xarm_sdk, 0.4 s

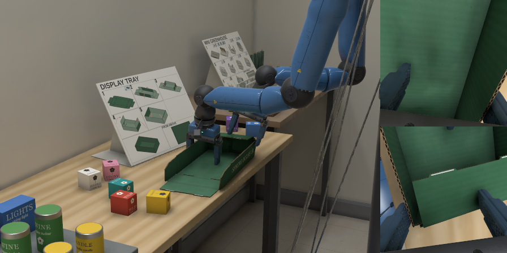R 373 -40 72, 29 10 -95, 95 -11 28, 94. L 485 68 21, 7 -17 -98, 99 -13 10, 89. Base. Camera -61 1821 653, 31 -91 -27, -95 -32 0
right.set_servo_cartesian([372.8, -40.3, 72.3, 163.5, -7.1, 85.6])
right.set_gripper_position(850)
left.set_servo_cartesian([485.1, 68.5, 21.0, 174.4, 9.3, 81.5])
left.set_gripper_position(809)
base.move(0.0, 0.0, 0.0)

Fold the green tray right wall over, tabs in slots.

right.set_servo_cartesian([382.5, -26.6, 51.0, 172.5, -2.6, 84.5])
left.set_servo_cartesian([482.9, 68.5, 5.4, 172.6, 9.8, 81.2])
left.set_gripper_position(813)
base.move(-0.1, 0.0, 0.0)
